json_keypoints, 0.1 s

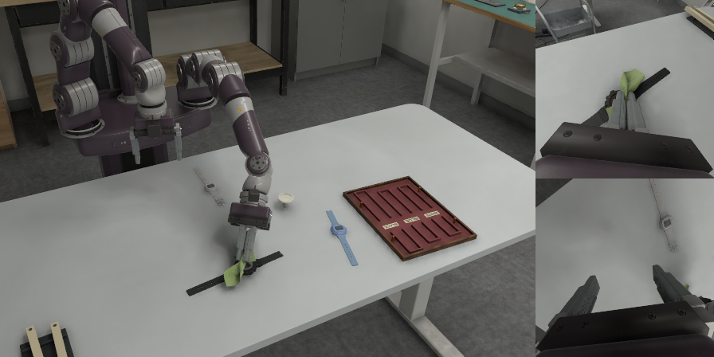R 409 -70 167, 0 0 -100, 34 94 0, 94. L 726 9 34, 56 -51 -66, -67 -74 0, 6. Base. Camera 1540 -401 869, -72 42 -56, 50 87 1
{"right": {"points": [409.7, -69.9, 287.3, 390.0, -123.7, 167.5, 428.6, -16.4, 167.2]}, "left": {"points": [658.8, 69.8, 112.9, 716.9, -0.8, 34.1, 734.6, 18.6, 34.1]}, "base": [0.0, 0.0, 0.000]}

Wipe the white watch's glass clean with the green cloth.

{"right": {"points": [410.1, -69.6, 287.2, 390.4, -123.5, 167.4, 429.0, -16.2, 167.0]}, "left": {"points": [666.7, 68.9, 111.4, 723.8, -2.1, 32.1, 742.2, 18.1, 32.0]}}
